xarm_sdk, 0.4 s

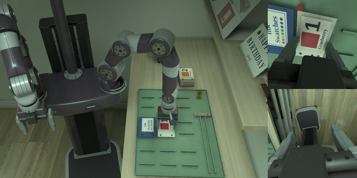R 327 -123 308, 0 0 -100, 0 -100 0, 94. L 202 427 32, -1 -1 -100, 23 97 -1, 74. Base. Camera 1040 132 1122, -72 12 -69, 18 98 -3
right.set_servo_cartesian([327.0, -123.0, 308.4, 180.0, 0.1, 0.0])
right.set_gripper_position(850)
left.set_servo_cartesian([202.0, 427.2, 32.2, -179.3, -0.3, 166.6])
left.set_gripper_position(669)
base.move(0.0, 0.0, 0.0)

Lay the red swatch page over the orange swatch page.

right.set_servo_cartesian([326.8, -123.0, 308.5, 179.9, 0.1, 0.0])
left.set_servo_cartesian([201.8, 427.3, 27.3, -179.7, -0.1, 166.7])
base.move(-0.3, 0.0, 0.0)
